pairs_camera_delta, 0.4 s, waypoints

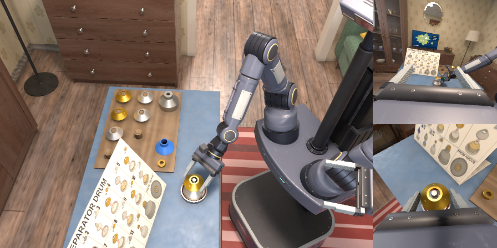R 30 213 1276, -52 82 21, -70 -56 44, 75. L 373 156 898, -96 -16 22, 26 -81 53, 110. Base. Camera 1213, 0 -62 -78

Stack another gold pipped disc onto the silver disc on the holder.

R: position x=+0 y=+26 z=+33 rotation rx=-0.1 ry=-0.1 rz=-0.1 grip=-11 | L: rotation rx=+0.0 ry=+0.0 rz=+0.0
